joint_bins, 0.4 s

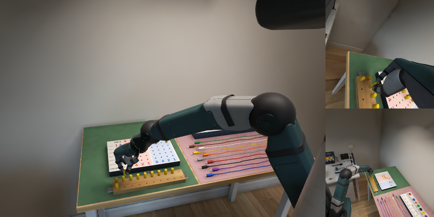R joints -56 25 98 20 0, 390 513 91, 0 0 -100, 56 83 0, 0, tips 15 36 124, 16 58 125, 6 44 69. Torso joints 488. Camera -274 411 692, 89 -5 -45, -4 -100 3

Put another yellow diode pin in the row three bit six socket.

146 144 97 142 129 0 128 128 128 128 128 128 128 128 126 128
